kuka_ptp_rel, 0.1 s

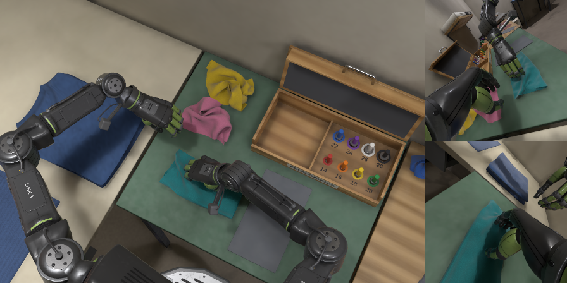R joints 73 13 -99 85 87 -40 -22, 422 104 867, 1 1 -100, 1 100 1, 65, tips 15 7 124, 21 87 125, 4 87 125, -12 87 121, -28 89 109. L joints 75 59 -86 80 133 -63 -80, 490 251 962, 1 -22 -98, -10 97 -22, 30, tips 15 -24 125, 21 -69 125, 4 -69 125, -12 -69 122, -28 -72 109. Torso joints 473. Base. Camera 84 -174 2371, 29 19 -94, 45 -89 -4

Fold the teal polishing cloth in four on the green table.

R: PTP_REL {A1 -0.29, A2 -0.10, A3 -0.05, A4 -0.33, A5 -0.04, A6 0.15, A7 -0.28}
R: GRIP(64.8)
L: GRIP(30.0)
